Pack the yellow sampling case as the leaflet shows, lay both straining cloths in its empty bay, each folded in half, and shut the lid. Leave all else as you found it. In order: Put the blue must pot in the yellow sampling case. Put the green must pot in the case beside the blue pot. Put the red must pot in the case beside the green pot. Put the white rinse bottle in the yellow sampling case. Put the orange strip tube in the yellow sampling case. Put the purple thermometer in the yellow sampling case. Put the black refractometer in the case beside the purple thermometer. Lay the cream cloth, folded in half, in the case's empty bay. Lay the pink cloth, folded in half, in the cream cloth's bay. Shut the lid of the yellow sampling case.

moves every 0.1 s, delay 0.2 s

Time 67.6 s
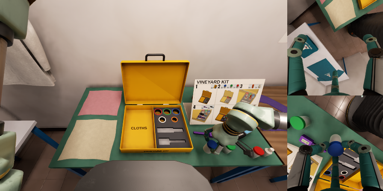C546 R582643307500600501400500493036t500476647i523513646m476515647e638561272 L387531304500600500600500501142t500582647i571459647m429459647e451498304 E500546

R466495560500487500500m512492495
R467496560500487500500
R468496560501486500500
R472496561501486500500
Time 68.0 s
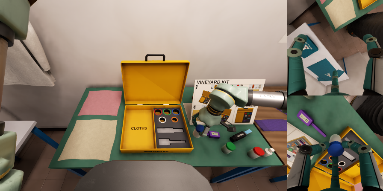C546 R571640326500600500402500479036t500476646i523513646m476514647e627558289 L387531304500600500600500501142t500582647i571459647m429459647e451499303 E500546

R475497562501486500500
R478498564501486500500
R481501564501487500500
R485510558501488500500t500510496i487494495m514491494
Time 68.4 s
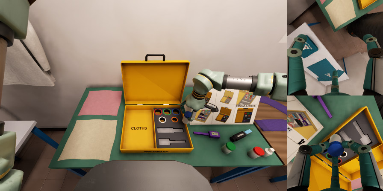C546 R562639347500600500407500464036t500476646i523513646m476514647e613558304 L387531303500600500600500501142t500582647i571459647m429459647e452498303 E500546

R489520548501490500500t500511496i486493494m516490493
R493527530t500513495i484492493m517490492
R497528515501497500500
R499520503
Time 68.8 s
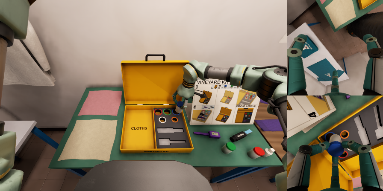C546 R556642366500600500413500451036t500476646i523513646m476514646e598561313 L387531303500600500600500501142t500582647i571459647m429459647e452498303 E500546

R500510499t500508497i489495496m512492495
hold
hold
hold
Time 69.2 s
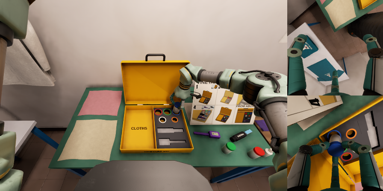C546 R555650370500600500414500448036t500476646i523513646m476515646e593566315 L387531303500600500600500501142t500582647i571459647m429459647e452498303 E500546

hold
hold
hold
R501498498
hold
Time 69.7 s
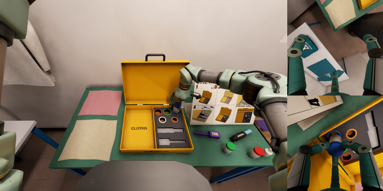C546 R555650370500600500414500449036t500476646i523513646m476514646e593566315 L387531303500600500600500501142t500582647i571459647m429459647e452498303 E500546

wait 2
R500499499
R502500500
R503502501
R504503501
R502504501
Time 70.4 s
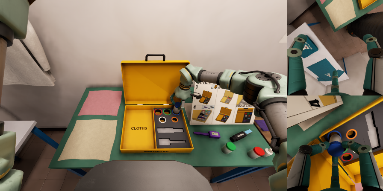C546 R556650371500600500414500449036t500476646i523513646m476514646e594566315 L387531303500600500600500501142t500582647i571459647m429459647e452498303 E500546

R501505500
R500506499
R500506498
R500506498
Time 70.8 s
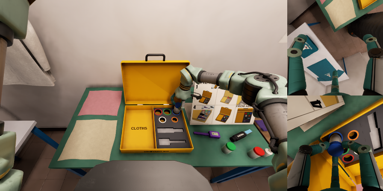C546 R557652371500600500414500449036t500476646i523513646m476514646e593568315 L387531303500600500600500501142t500582647i571459647m429459647e452498303 E500546

R500506498
R500506499
R500506499
R500506499
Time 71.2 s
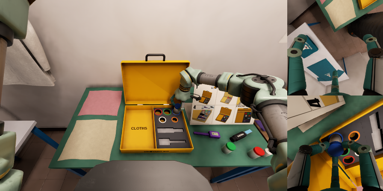C546 R557655371500600500414500449036t500476646i523513646m476514646e593569315 L387531303500600500600500501142t500582647i571459647m429459647e452498303 E500546

R500506498
R499506498
R499506498
R500506499
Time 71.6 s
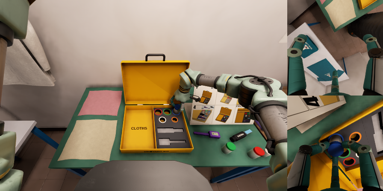C546 R557657371500600500414500449036t500476646i523513646m476514646e592571315 L387531303500600500600500501142t500582647i571459647m429459647e452498303 E500546

R500506499
R500505499m513493495
hold
hold
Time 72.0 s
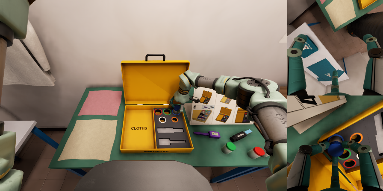C546 R557660371500600500414500449036t500476646i523513646m476514646e591573315 L387531303500600500600500501142t500582647i571459647m429459647e452498303 E500546

hold
R500500498t500505498i493497497m508496497
Rt500501500i499499500m501499500
Rt500499500i501501500m499501500
R500497498t500498500i502501500m498501500
R500486496t500496500i503502500m497502500
R499474492500499499500t500492500i505503500m495503500
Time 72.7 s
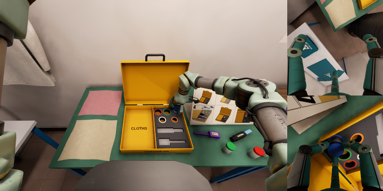C546 R557660371500600500414500449038t500475647i524514646m475515647e591573316 L387531303500600500600500501142t500582647i571459647m429459647e452498303 E500546

R498466477501499497500t500484500i512507500m488506500
R499466459501498495500t500482500i515509500m486508500
R510472447i512507500m490505500e535472484
R522480442t500493500e543478476
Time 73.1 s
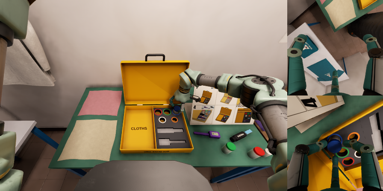C546 R556655369501600501415501448053t500466647i529517646m469518647e594569315 L387531303500600500600500501142t500582647i571459647m429459647e452498303 E500546

R535487444m498501500
R542493446
R547495449499500501500
R548495451
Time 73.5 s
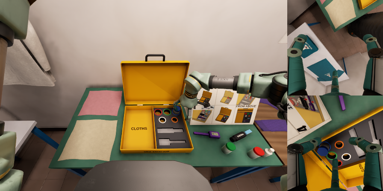C546 R562647352505600502415505447078t500453647i541524646m460523647e608560307 L387531303500600500600500501142t500582647i571459647m429459647e452498303 E500546

R549497451499500502500
R549497451499501502500
R549497452
R549497453499501501500
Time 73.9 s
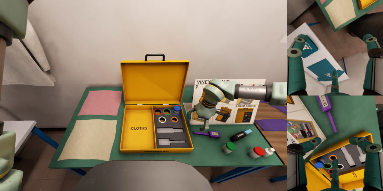C546 R578646336504600501415504447078t500453647i541524646m459524647e625558292 L387531303500600500600500501142t500582647i571459647m429459647e451498303 E500546

R550498453499501501500
R551500454
R552504458499501501500
R551509464
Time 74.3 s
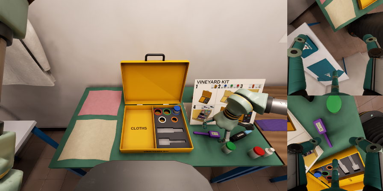C546 R595645321502600501415502448078t500453647i541524646m459524647e638558272 L387531303500600500600500501142t500582647i571459647m429459647e451498303 E500546

R543517480
R532521496500500500500
R518517505
hold
